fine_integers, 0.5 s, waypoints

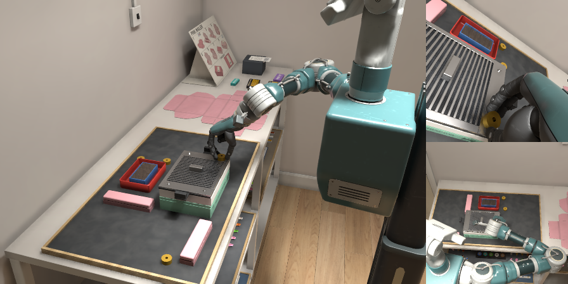R 431 -150 110, 0 1 -100, 100 -5 0, 17, tips 11 29 124, 25 61 126, 6 62 125, -10 43 56, -22 42 51. Base. Camera 21 855 743, 35 -81 -48, -91 -41 2
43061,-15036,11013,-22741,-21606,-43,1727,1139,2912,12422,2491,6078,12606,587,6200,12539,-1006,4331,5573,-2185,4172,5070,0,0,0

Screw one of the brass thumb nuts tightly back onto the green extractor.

43111,-15161,10954,-25167,-18851,27,174,2160,4686,11821,2219,5129,12305,583,5371,12196,-1019,4358,5559,-2144,4173,5064,4,-10,-7
